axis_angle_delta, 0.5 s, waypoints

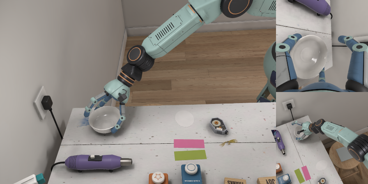R 744 -331 823, 79 -7 -61, 22 -89 40, 125, tips 0 -68 147, 49 28 147, -75 43 144. Camera 1051 315 1512, -46 -61 -65, -74 66 -9

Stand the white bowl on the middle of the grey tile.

position: 0.0 -0.1 0.0; rotation: 0.23 0.97 0.11 0.1; gripper: 10.9; thumb: 0.0 0.2 0.2; index: -1.7 -0.9 -0.1; middle: 1.0 -0.5 0.4
